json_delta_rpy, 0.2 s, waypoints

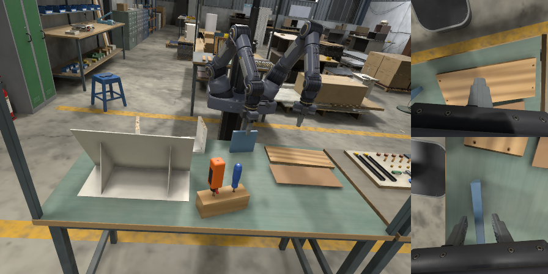R 519 -51 133, -1 0 -100, 98 22 0, 44. L 452 250 161, 0 0 -100, 30 95 0, 0. Base. Camera 1589 -356 682, -87 8 -49, 3 99 11

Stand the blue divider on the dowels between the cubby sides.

{"right": {"position": {"x": 0.0, "y": 0.0, "z": -40.0}, "rotation": {"roll": -0.3, "pitch": -0.4, "yaw": -1.1}, "grip": 0.39}, "left": {"position": {"x": 0.6, "y": 0.5, "z": -0.2}}, "base": {"forward": -0.6, "left": -0.1, "turn_left": 0.0}}
